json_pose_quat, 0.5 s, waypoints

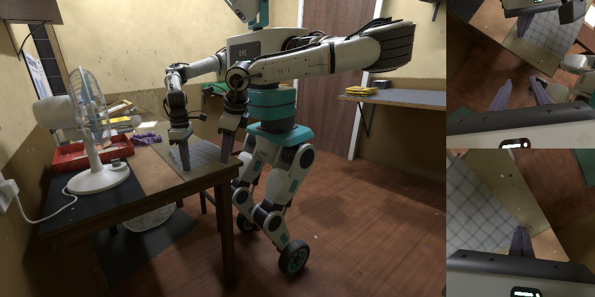R 462 45 766, -1 0 -100, 65 76 -1, 0. L 379 210 854, -1 -34 -94, -74 -63 23, 50. Base. Camera 707 749 1134, -47 -80 -38, -85 53 -6
{"right": {"position": [0.462, 0.045, 0.766], "rotation": [0.005, -0.347, -0.938, 0.003], "gripper": 0.000}, "left": {"position": [0.379, 0.210, 0.854], "rotation": [0.158, 0.900, -0.402, 0.066], "gripper": 0.050}, "base": [0.000, 0.000, 0.000]}

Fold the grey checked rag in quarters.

{"right": {"position": [0.464, 0.044, 0.773], "gripper": 0.040}, "left": {"position": [0.380, 0.210, 0.854], "rotation": [0.157, 0.900, -0.402, 0.066]}, "base": [-0.001, 0.000, 0.000]}
